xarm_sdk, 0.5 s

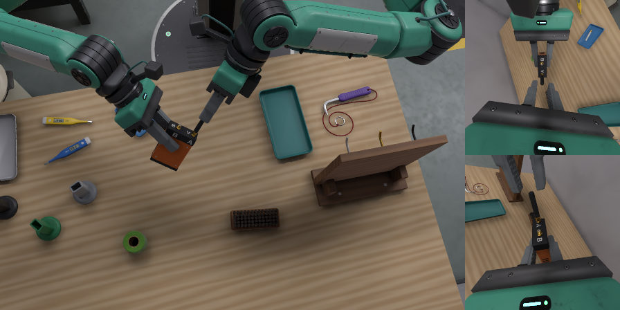R 596 -203 258, 58 55 -60, 80 -27 53, 25. L 572 -129 331, 37 -48 -80, -70 42 -57, 22. Camera 863 -166 1128, -25 8 -97, 14 99 5
right.set_servo_cartesian([596.0, -202.8, 258.0, 138.6, -36.9, 99.5])
right.set_gripper_position(190)
left.set_servo_cartesian([571.9, -128.7, 331.2, -144.3, -10.5, -128.2])
left.set_gripper_position(170)

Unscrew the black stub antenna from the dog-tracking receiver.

right.set_servo_cartesian([596.0, -202.8, 258.4, 138.5, -36.9, 99.5])
right.set_gripper_position(2)
left.set_servo_cartesian([577.5, -134.4, 321.5, -151.9, 25.7, -181.5])
